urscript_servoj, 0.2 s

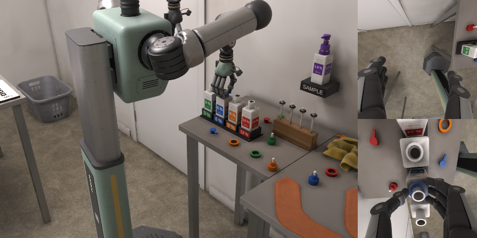R joints 105 2 -111 93 -69 14 -10, 483 47 1005, 0 0 -100, -98 -19 0, 38, tips 0 -26 145, 23 25 146, 0 29 147, -23 24 146. L joints -16 128 14 114 -68 31 -140, 442 428 1157, 0 0 -100, 0 -100 0, 126, tips 0 76 145, 23 -74 147, 0 -74 147, -23 -74 147. Torso joints 812. Base. Camera -411 -1212 1720, 41 78 -48, 88 -48 -3
servoj([1.8309, 0.0368, -1.9356, 1.6238, -1.1980, 0.2396, -0.1734]) # right
rq_move(178) # right
set_thumb([0.000, -0.026, 0.145]) # right
set_index([0.023, 0.025, 0.146]) # right
set_middle([0.000, 0.029, 0.147]) # right
set_ring([-0.023, 0.024, 0.146]) # right
servoj([-0.2849, 2.2412, 0.2528, 1.9843, -1.1920, 0.5369, -2.4376]) # left
rq_move(0) # left
set_thumb([0.000, 0.076, 0.145]) # left
set_index([0.023, -0.074, 0.147]) # left
set_middle([0.000, -0.074, 0.147]) # left
set_ring([-0.023, -0.074, 0.147]) # left
set_torso([0.812])
set_base([0.000, 0.000, 0.0000])

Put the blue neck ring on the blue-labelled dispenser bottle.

servoj([1.8234, 0.0366, -1.9396, 1.6238, -1.1927, 0.2310, -0.1733]) # right
rq_move(177) # right
set_thumb([0.000, -0.028, 0.145]) # right
set_index([0.023, 0.024, 0.146]) # right
set_middle([0.000, 0.030, 0.147]) # right
set_base([0.000, 0.000, -0.0001])
